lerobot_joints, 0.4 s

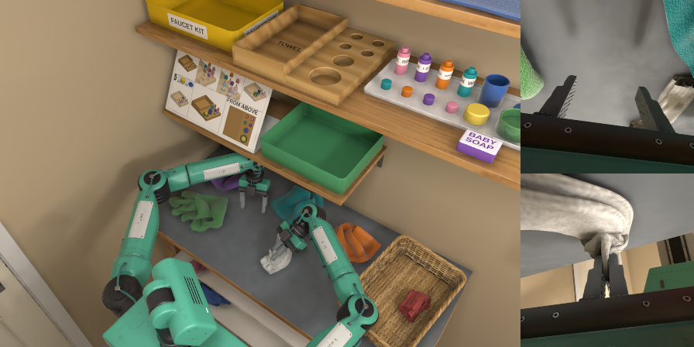R joints 78 9 -77 67 -54 101 -92, 536 74 50, -71 32 -63, -41 -91 0, 6. L joints 98 37 -97 72 -68 99 -124, 660 261 69, -28 -12 -95, 35 -93 1, 76. Torso joints 492. Base. Camera -156 -465 1362, 54 45 -71, 61 -79 -4
{"right_j1.pos": 77.8, "right_j2.pos": 8.6, "right_j3.pos": -76.6, "right_j4.pos": 67.4, "right_j5.pos": -54.3, "right_j6.pos": 100.8, "right_j7.pos": -91.7, "right_grip.pos": 5, "left_j1.pos": 97.6, "left_j2.pos": 37.3, "left_j3.pos": -97.4, "left_j4.pos": 72.1, "left_j5.pos": -68.5, "left_j6.pos": 98.7, "left_j7.pos": -123.9, "left_grip.pos": 69, "t1.pos": 492.0, "forward.pos": 0.0, "left.pos": 0.0, "turn_left.pos": 0.0}

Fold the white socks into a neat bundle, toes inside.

{"right_j1.pos": 77.0, "right_j2.pos": 7.9, "right_j3.pos": -76.1, "right_j4.pos": 64.2, "right_j5.pos": -53.2, "right_j6.pos": 102.4, "right_j7.pos": -93.2, "right_grip.pos": 4, "left_j1.pos": 97.3, "left_j2.pos": 36.5, "left_j3.pos": -97.4, "left_j4.pos": 70.6, "left_j5.pos": -68.5, "left_j6.pos": 99.0, "left_j7.pos": -124.6, "left_grip.pos": 69, "t1.pos": 490.0, "forward.pos": -0.6, "left.pos": -0.3, "turn_left.pos": -0.1}
